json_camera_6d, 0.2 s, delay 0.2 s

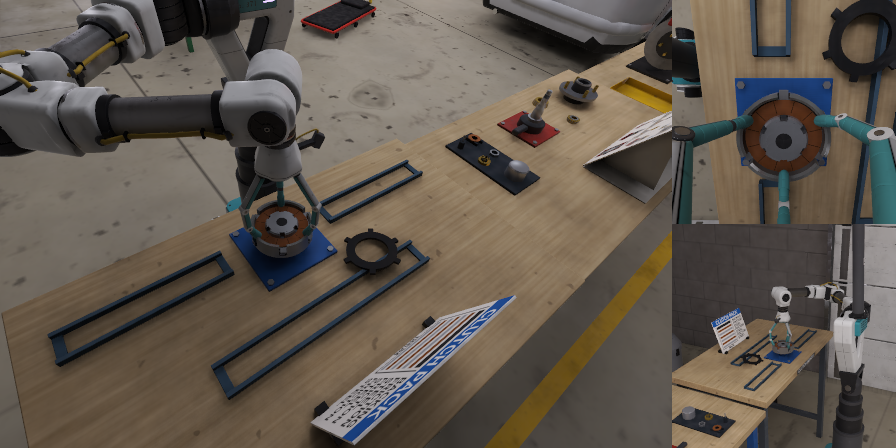R -109 -4 712, -8 65 76, 13 76 -64, 94, tips 0 -54 199, 46 26 200, -46 26 200. Base. Camera 621, 8 -65 -76
{"arm": {"position": [-0.109, -0.004, 0.712], "rotation": [0.989, -0.048, 0.143, 0.129, 0.761, -0.635], "gripper": 0.094, "thumb": [0.000, -0.054, 0.199], "index": [0.046, 0.026, 0.200], "middle": [-0.046, 0.026, 0.200]}, "base": [0.000, 0.000, 0.000]}

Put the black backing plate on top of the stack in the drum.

{"arm": {"position": [-0.107, -0.007, 0.709], "rotation": [0.989, -0.048, 0.143, 0.129, 0.762, -0.634], "gripper": 0.105, "thumb": [0.000, -0.060, 0.199], "index": [0.052, 0.030, 0.200], "middle": [-0.052, 0.030, 0.200]}, "base": [0.000, 0.000, 0.000]}
